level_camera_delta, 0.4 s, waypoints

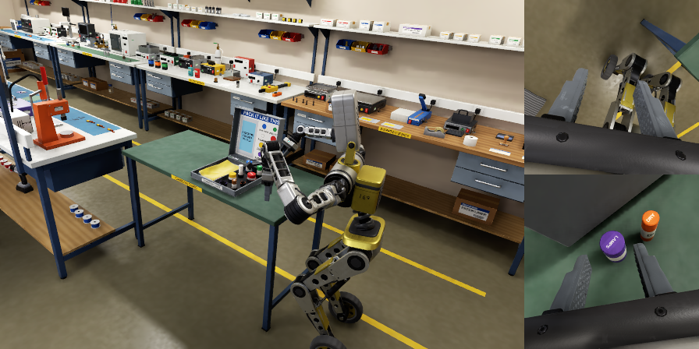R 156 927 2148, -62 73 -29, -42 0 91, 47. L 65 768 1370, 0 100 0, 17 0 98, 51. Base. Camera 1019, 2 44 90, 100 -5 0

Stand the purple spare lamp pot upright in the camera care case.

R466548484 L500500500
